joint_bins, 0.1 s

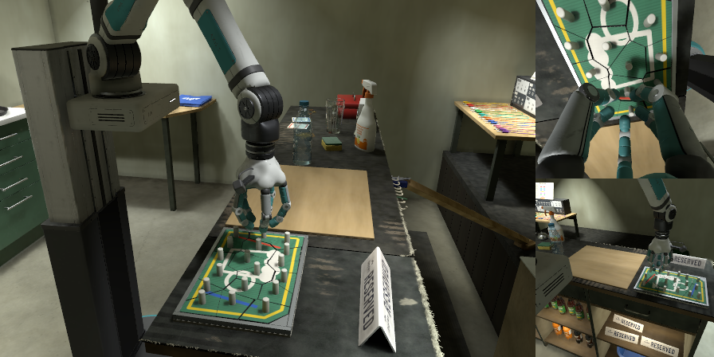R joints 36 43 98 0 39 -146, 509 -325 90, 0 0 -100, -34 94 0, 34, tips 0 -26 147, 24 -7 146, 15 20 147, -14 20 146, -24 -7 146. Torso joints 911. Base. Camera 614 -1094 505, -11 92 -38, 99 12 0

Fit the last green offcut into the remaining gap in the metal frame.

127 126 119 128 139 134 71 128 128 128 128 128 128 128 128 128 128 128 128 128 128 128 128 128 128 128
